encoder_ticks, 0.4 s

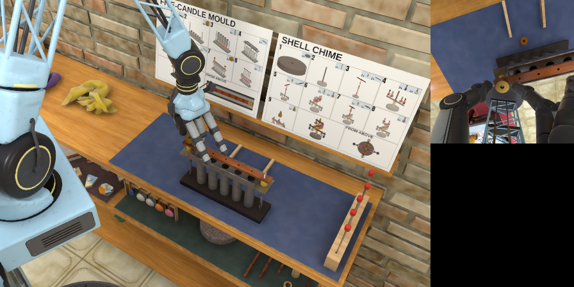R joints -31 29 -22 130 -154 -24 -108, 551 98 210, 1 0 -100, 9 -100 0, 39, tips 0 -33 176, 30 125 157, 0 30 178, -30 123 159. Torso joints 595. Camera 79 -702 1078, 42 58 -70, 82 -57 1
1699,2377,1798,3528,300,1776,820,39,0,-33,176,30,125,157,0,30,178,-30,123,159,595

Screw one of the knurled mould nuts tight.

1695,2379,1796,3530,299,1782,820,36,0,-29,176,30,124,157,0,27,178,-30,125,156,595
